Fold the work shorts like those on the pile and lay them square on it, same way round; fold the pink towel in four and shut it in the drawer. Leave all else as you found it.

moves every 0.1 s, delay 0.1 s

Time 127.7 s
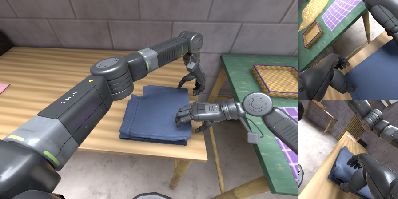C549 R533619317467594506407467516063t515508624i521586625m504586625r488586622l472588609e613593250 L542620365467594506407467516063t515492625i521414625m504414625r488414622l472411609e473565324 E517546

R503488499499500495500 L502487499499500495500
R503484499499500495500 L503483499500500495500
R502481499499500495500 L502481499499500495500
R501477499500500495500 L501478499499500495500
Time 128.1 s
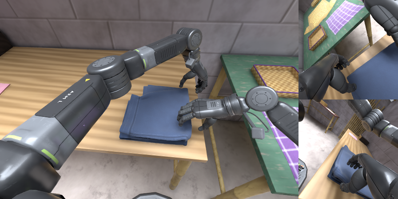C549 R535614317474596504405473517063t515508624i521586625m504586625r488586622l472588609e614588252 L543614365474596505405474516063t515492625i521414625m504414625r488414622l472411609e470564325 E517546

R500475499500500495500e503482510 L501476499499500496500
R499474499499500496500 L500474499499500496500
R499475500499500496500 L499474499499500495500
R498477500499500495500 L498477499500500495500
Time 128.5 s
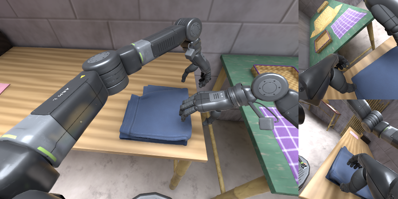C549 R536605317480598503404479517063t515508624i521586625m504586625r488586622l472588609e615582256 L544605365480598503404480517063t515492625i521414625m504414625r488414622l472411609e468561326 E517546

R498480500499500495500 L497480499500500495500
R498487499 L498487499
hold
hold
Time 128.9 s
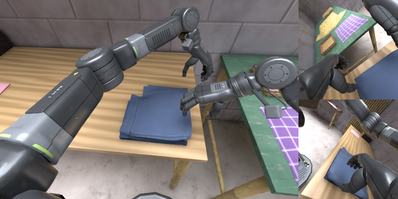C549 R536599317485599502403485518063t515508624i521586625m504586625r488586622l472588609e615578259 L544599365485599503403485517063t515492625i521414625m504414625r488414622l472411609e466559327 E517546

hold
hold
B500501500
B500504500
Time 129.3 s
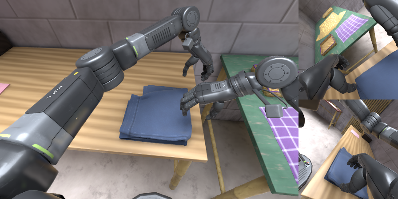C549 R536599317485599502403484518063t515508624i521586625m504586625r488586622l472588609e614578259 L544599365485599503403485517063t515492625i521414625m504414625r488414622l472411609e466559327 E517546

B499509501
B498514502
B498519502
B498524503
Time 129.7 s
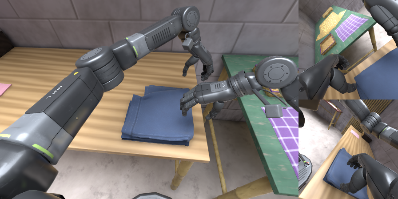C549 R535599317484599502403484518063t515508624i521586625m504586625r488586622l472588609e612578259 L544599365485599503403485517063t515492625i521414625m504414625r488414622l472411609e464559327 E517546

B497529503
L498499500 B496532504
B496537504
B496541505
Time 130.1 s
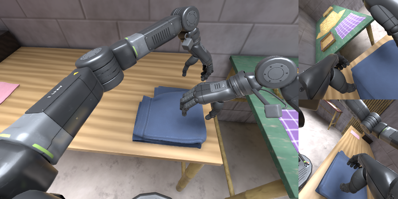C549 R535599317485599502403484517063t515508624i521586625m504586625r488586622l472588609e612578260 L544599365485599503403485517063t515492625i521414625m504414625r488414622l472411609e463559327 E517546

B496545505
B495549505
B494554506
B494557506
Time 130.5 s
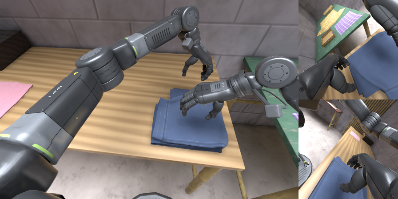C549 R535599317484599502403484518063t515508624i521586625m504586625r488586622l472588609e611578260 L544599365485599503403485517063t515492625i521414625m504414625r488414622l472411609e462559327 E517546

B494560507
B493563507
B493565508
B493568508
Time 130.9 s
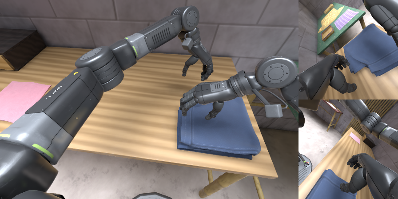C549 R536599317485599502403484517063t515508624i521586625m504586625r488586622l472588609e611578260 L544599365485599503403485517063t515492625i521414625m504414625r488414622l472411609e462559327 E517546

B493570508
B492572508
B492574508
B492576508
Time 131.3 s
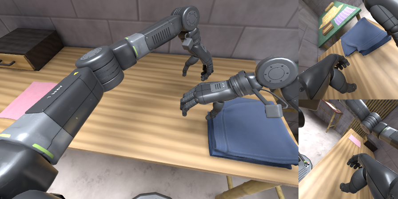C549 R536599317484599502403484517063t515508624i521586625m504586625r488586622l472588609e610578260 L544599365485599503403485517063t515492625i521414625m504414625r488414622l472411609e461559328 E517546

B492577508
B491578509
B491578509
B491578509
